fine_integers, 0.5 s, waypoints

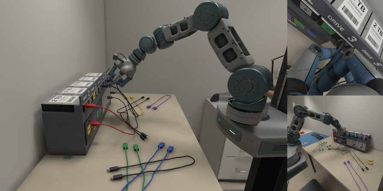R 660 -188 194, 67 -8 -73, -12 -99 0, 0, tips 0 -3 154, -23 0 95, 0 10 155, 16 0 125. Base. Camera 574 665 434, -9 -94 -33, -100 8 3
65996,-18815,19397,28804,-1733,11260,0,0,-329,15402,-2251,0,9514,0,1028,15456,1594,0,12527,0,0,0

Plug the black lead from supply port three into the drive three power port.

65843,-18781,19346,28835,-1739,11222,182,0,-917,15612,-2283,0,9642,0,1181,15604,1799,0,12299,-31,0,-5
